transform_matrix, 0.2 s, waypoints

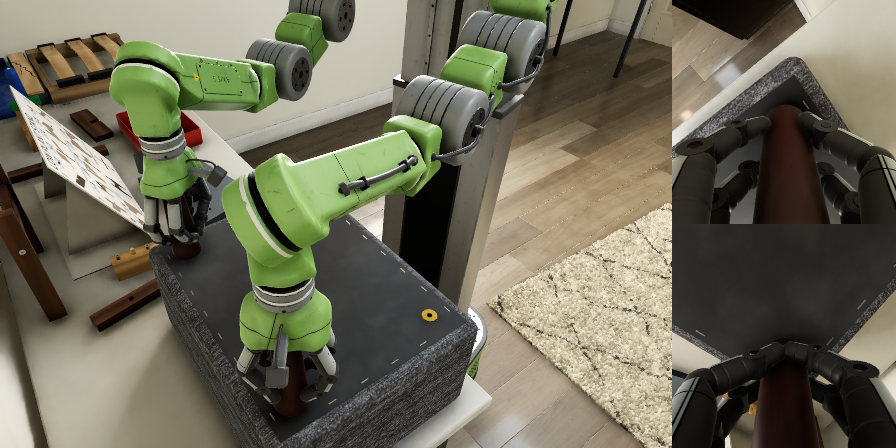R 574 -90 235, 0 0 -100, 93 37 0, 0, tips 19 -6 141, 18 6 143, -18 23 146, -18 -21 147. L 658 222 234, 0 -1 -100, 60 -80 1, 20, tips 23 18 145, 18 -19 146, -18 -11 145, -18 15 145. Base. Camera 881 476 744, -59 -49 -64, -64 77 0
right matrix: -0.369 0.929 -0.002 0.574 0.929 0.369 0.000 -0.090 0.001 -0.001 -1.000 0.235; gripper: 0.000; thumb: 0.019 -0.006 0.141; index: 0.018 0.006 0.143; middle: -0.018 0.023 0.146; ring: -0.018 -0.021 0.147
left matrix: 0.796 0.605 -0.003 0.658 0.605 -0.796 -0.015 0.222 -0.011 0.010 -1.000 0.234; gripper: 0.020; thumb: 0.023 0.018 0.145; index: 0.018 -0.019 0.146; middle: -0.018 -0.011 0.145; ring: -0.018 0.015 0.145
base: 0.000 0.000 0.000

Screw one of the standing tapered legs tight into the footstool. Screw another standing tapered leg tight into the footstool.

right matrix: -0.305 0.952 0.003 0.578 0.952 0.305 -0.005 -0.096 -0.006 0.001 -1.000 0.236; thumb: 0.018 0.000 0.139; index: 0.018 -0.009 0.134; middle: -0.018 -0.009 0.133; ring: -0.018 0.011 0.132
left matrix: 0.827 0.562 0.008 0.662 0.562 -0.827 -0.005 0.224 0.003 0.009 -1.000 0.235; gripper: 0.004; thumb: 0.018 0.000 0.138; index: 0.018 0.009 0.133; middle: -0.017 0.009 0.134; ring: -0.018 -0.006 0.134
base: 0.000 0.000 -0.001
